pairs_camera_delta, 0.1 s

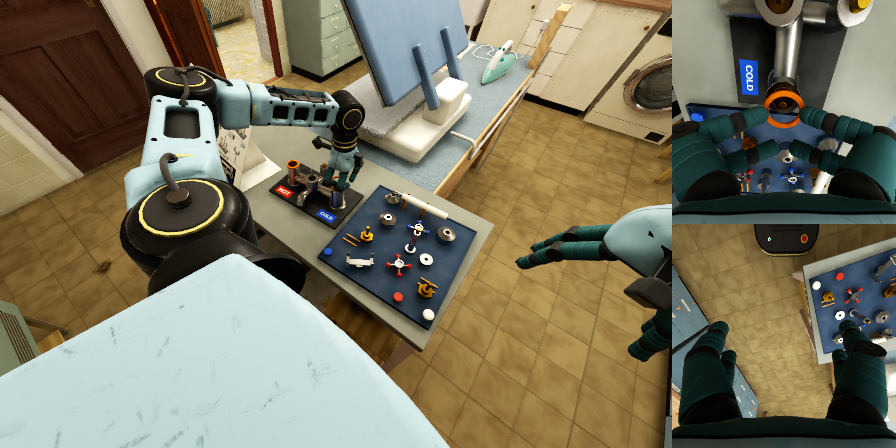R 301 82 314, 0 60 80, -59 -65 48, 112, tips 19 -66 131, 19 66 131, -19 66 131, -19 -66 131. L 21 -110 739, 0 60 80, 51 -69 51, 26, tips 19 21 109, 19 -21 109, -19 -13 106, -19 13 105. Base. Head 54 53. Camera 634, 0 -59 -81

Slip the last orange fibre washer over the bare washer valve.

R: position x=+0 y=+0 z=+0 | L: position x=+0 y=+6 z=+7 grip=-15 thumb thumb_x=+0 thumb_y=-6 thumb_z=-3 index index_x=+0 index_y=+9 index_z=-5 middle middle_x=+0 middle_y=+0 middle_z=+0 ring ring_x=+0 ring_y=-1 ring_z=+0 | base forward=+0 left=+0 turn_left=+0.0
